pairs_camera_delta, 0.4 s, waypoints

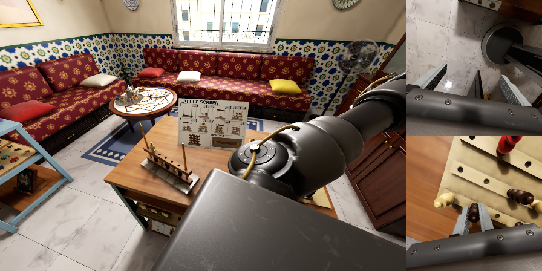R 312 226 686, -6 68 73, 93 -23 29, 20. L -329 284 228, 0 77 64, 96 17 -20, 110. Base. Head -62 40. Camera 1443, 0 -77 -64

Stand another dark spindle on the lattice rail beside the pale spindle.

R: position x=-15 y=-55 z=-34 grip=-19 | L: position x=+0 y=+0 z=+0 | base forward=+0 left=+0 turn_left=+0.0 | head pan=+0.1 tilt=+0.0
